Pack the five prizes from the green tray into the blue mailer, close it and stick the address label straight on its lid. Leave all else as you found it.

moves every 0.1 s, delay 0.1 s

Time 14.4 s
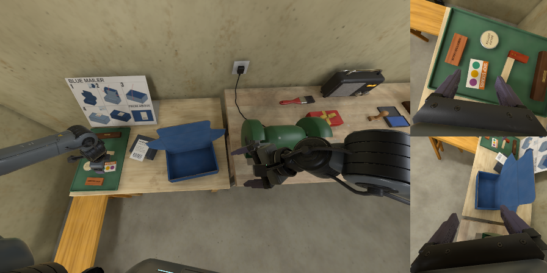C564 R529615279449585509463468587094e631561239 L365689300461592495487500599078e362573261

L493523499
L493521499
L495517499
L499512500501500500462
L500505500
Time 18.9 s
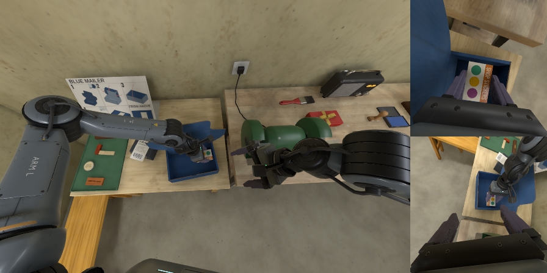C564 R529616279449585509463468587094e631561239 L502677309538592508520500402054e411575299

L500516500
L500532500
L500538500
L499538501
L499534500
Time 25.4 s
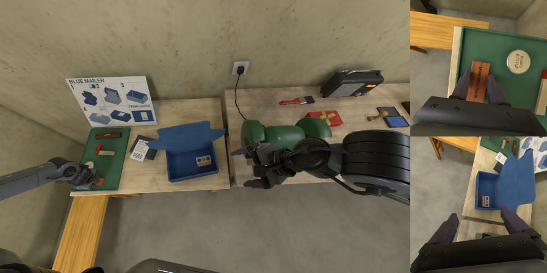C564 R529616279449585509463468587094e631561239 L349701280462592501504500600039e354573241

L514462504500516500500
L523463506500524500500
L529468508500528501500e496492470
L533474509500529501500
L538483509500529500500
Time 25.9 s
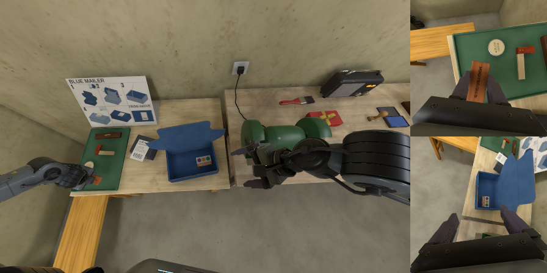C564 R529616279448585509463468587094e631561239 L359683283464592514536500593039e351567227

L541489510500529500500
L544494510500528500500
L546497511500528499500
L548500510500529499500
L548500510500529500500
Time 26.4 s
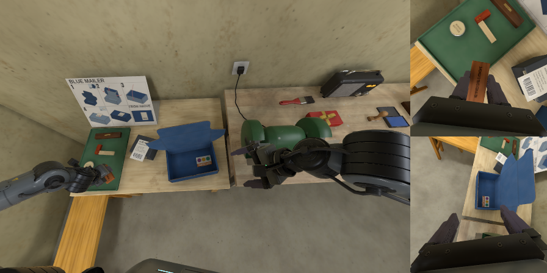C564 R529616279449585509463468587094e631561239 L382677288477592531580500560039e351567227

L548500509500528500500
L547500509500528500500
L548500509500528499500
L548500509500528499500
L548499508500529500500
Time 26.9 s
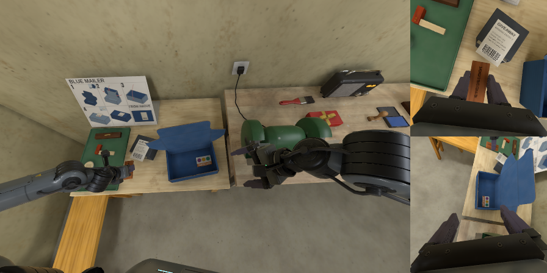C564 R529616279449585509463468587094e631561239 L412677294498592539600500504039e353571241

L548499508500529500500
L547500508500528500500e513507533
L547500507500528500500
L547499508500528500500
L547500507499528500500
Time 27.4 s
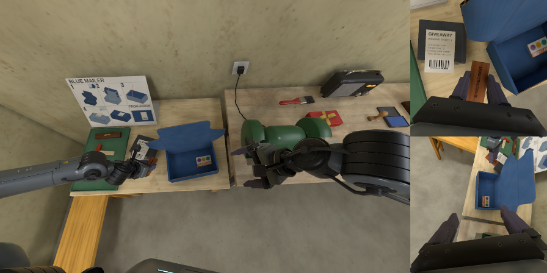C564 R529616279449585509463468587094e631561239 L436677298517592535589501455039e359575255

L547500506499528499500
L547500507500528499500
L547500506500529500500e530502537
L546499506500528500500e533500536
L544499506500527500500e533501532
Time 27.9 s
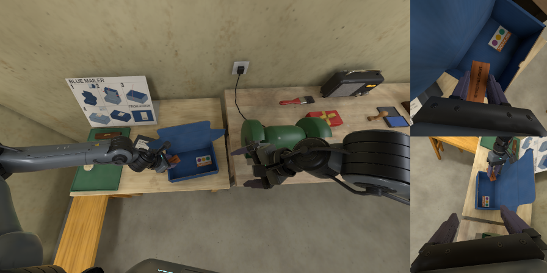C564 R529616279449585509463468587094e631561239 L462677301533592520552500414039e373578275

L539500504500524500500e533500528
L524500503500514500500e521499517
L507500501500505500500e507500505
Le499501499
hold
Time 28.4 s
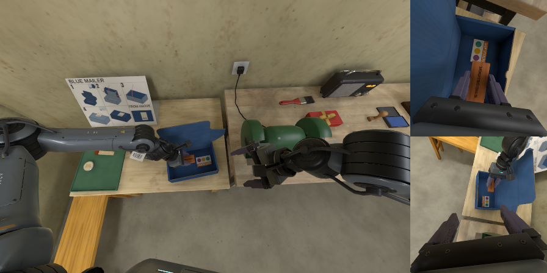C564 R529616279449585509463468587094e631561239 L479677303537592508519500402039e387578287

hold
L500515500
L500531500
L500539499
L499539500
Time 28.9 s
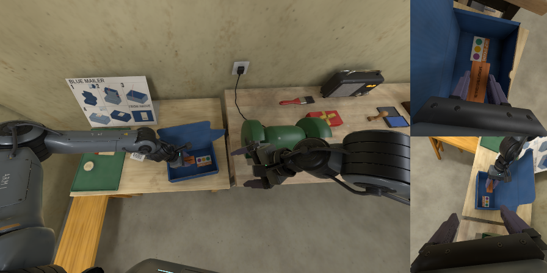C564 R529616279449585509463468587094e631561239 L479684303537592508519500402039e388582287

L500533500
L500527500
L499519500
L499512500500500500515
L500506501
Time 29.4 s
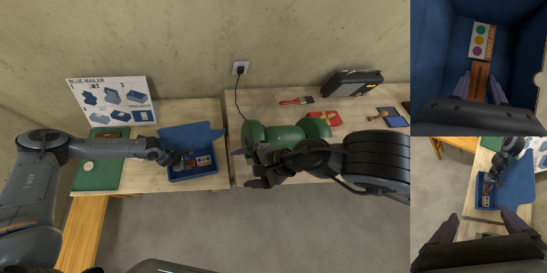C564 R529616279449585509463468587094e631561239 L478701303537592508519500402039e392592287

hold
L500500500
hold
hold
L500497500
L500481500e495487502
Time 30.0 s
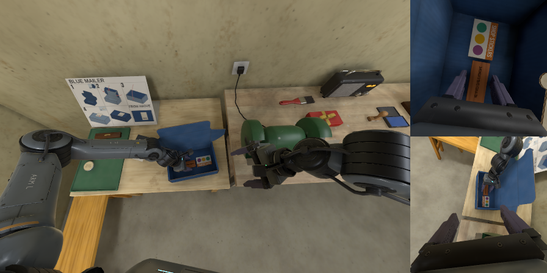C564 R529616279449585509463468587094e631561239 L478703303537592508520500402054e393593287

L499464500
L497454500500499500500
L492453497500497500505
L476463493500492500500
L459477488500487500509
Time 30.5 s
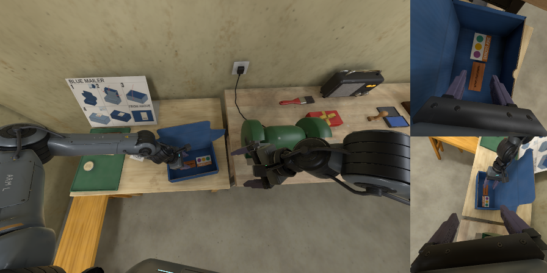C564 R529616279448585509463468587094e631561239 L477684303537592509522501402054e386582285

L449490485499484500500
L444497484499483499505
L442501485500482499500
L441501488501481500505
L440501494501481500500
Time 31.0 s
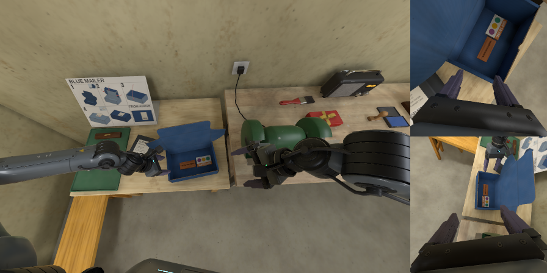C564 R529616279448585509463468587094e631561239 L445677294533592521553500415073e359575254

L440501498500482499503
L439501501500482500500
L440501504500482500500
L439502505500482500500e494489462
L439502505501482500500e496493465
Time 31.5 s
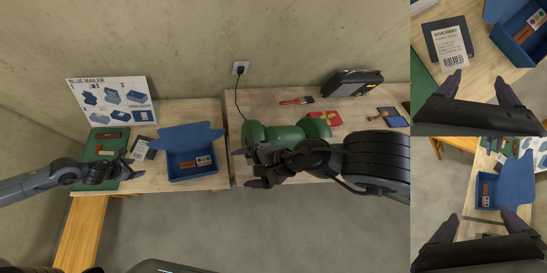C564 R529616279448585509463468587094e631561239 L415677294525592531577500437076e352568233

L440502504501482500500e498494470
L439502504500482500503e499495476
L439501505500482500500
L439501504501482500500
L439503504501482500500
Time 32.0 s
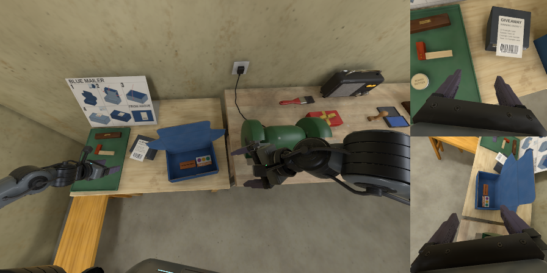C564 R529616279448585509463468587094e631561239 L380678297513591538594500467076e350565217

L440506504500482500500e500501497
Re500500500 L442512504500484500500e500505504
Re500498500 L444518503501486501500e500507511
L452520503501488501500
L463519502500491501500
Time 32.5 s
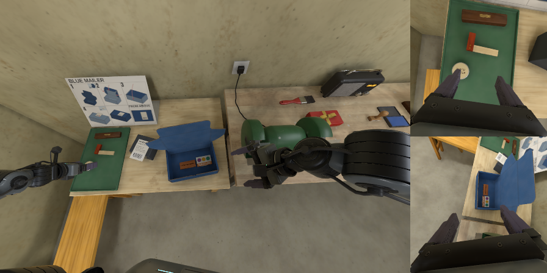C564 R529615279449585509463468587094e631561239 L347684299501591541600500499079e350566218

L480511501
L494503500500499500500
hold
hold
L500511503
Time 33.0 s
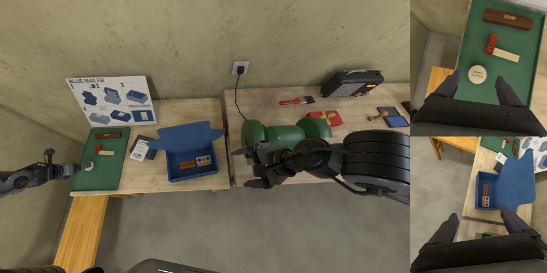C564 R529616279449585509463468587094e631561239 L337689299497591541600500507079e350567223

L499522506
L501524509
L500521508
L499517505
L500512501500499500461
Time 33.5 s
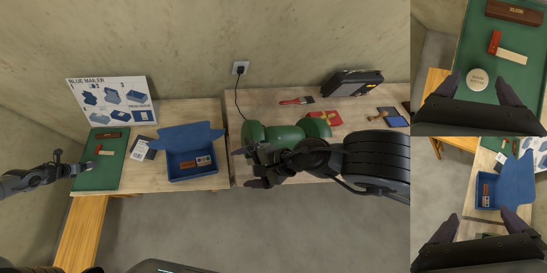C564 R529616279449585509463468587094e631561239 L337699303497591541600500507079e352571235

L500506499
hold
hold
hold
hold
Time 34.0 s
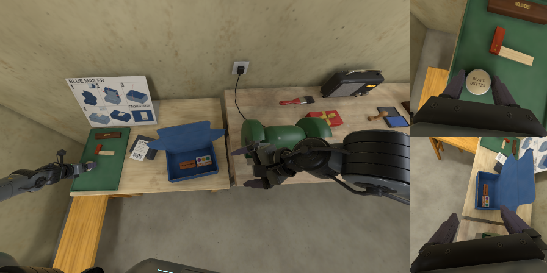C564 R529616279449585509463468587094e631561239 L337702303497591541600500508055e353573238

L501497501
L503483501
L506468500e493484472
Re500498499 L516459500e494479467
L529457501
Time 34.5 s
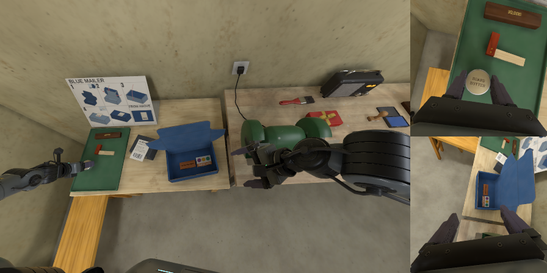C564 R529616279448585509463468587094e631561239 L338695303497591541600500508054e351570231

L541464501
L549473502
L556485502
L558494501
L558499501
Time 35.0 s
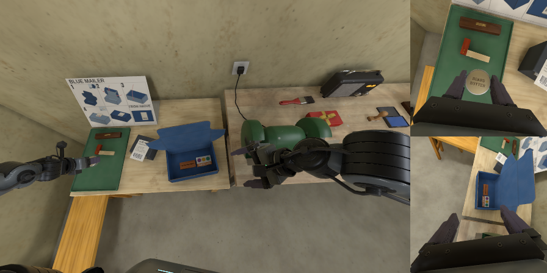C564 R529616279449585509463468587094e631560239 L361677303497591541600500508054e350563220

L558500501
L558501501
L558500502
L558500502
L558500501
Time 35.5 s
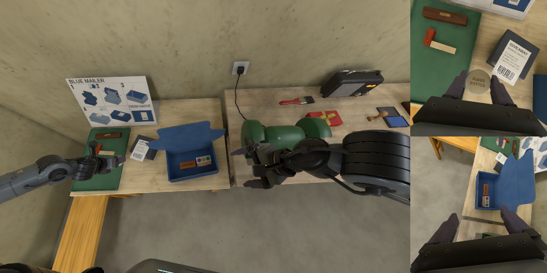C564 R529616279449585509463468587094e631560239 L394677304497591541600500508054e351567233

L558501500
L557500501e521518551
L558500501e529517558
L558499503e538519560
L558501501e546520559
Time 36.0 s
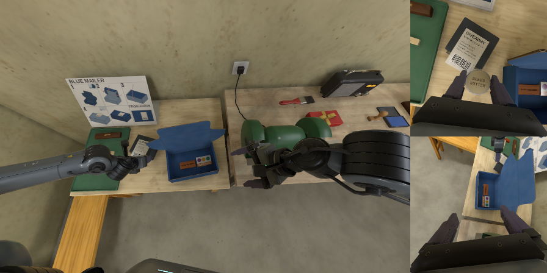C564 R529616279449585509463468587094e631560239 L430677304497591542600500507054e366580266

L558501501e555520556
L557500501e561517551
L557500500e567511546
L555500501e570497543
L548500501e567487534
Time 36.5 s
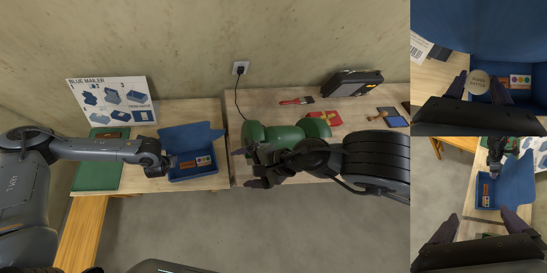C564 R529616279449585509462468587094e631560239 L459677305497591541600500507054e393587289

L528500501e541489518
L508500500
hold
hold
L500513500
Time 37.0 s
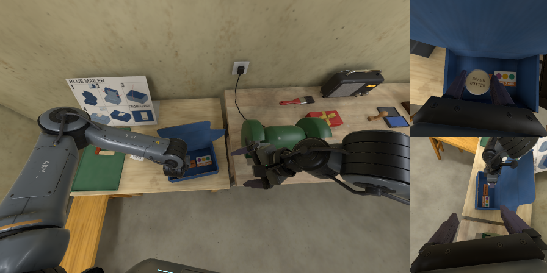C564 R529616279449585509463468587094e631560239 L472677305497591541600500508054e411583298

L500528500
L500535499
L499535499
L499530499
L500523500e503508498
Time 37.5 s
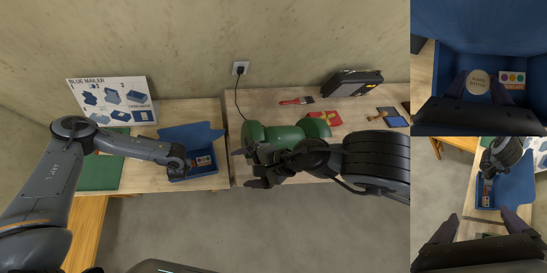C564 R529616279449585509463468587094e631560239 L472691305496591541600500508054e411591296

L500515500
L500510500500500500515
L499505500
hold
L500500500
